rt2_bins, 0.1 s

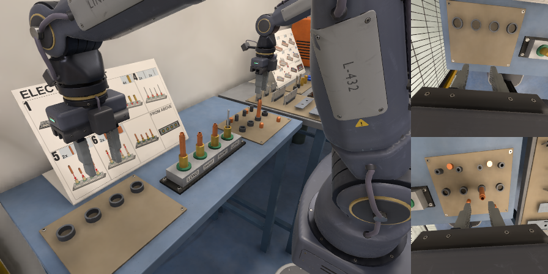R 484 -259 136, -1 0 -100, 0 -100 0, 34. L 448 411 184, 0 0 -100, 0 -100 0, 42. Base. Camera 73 574 448, 55 -67 -50, -77 -64 0

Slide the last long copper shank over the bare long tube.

0 128 126 125 128 128 128 176 128 128 128 128 128 128 158 128 128 128
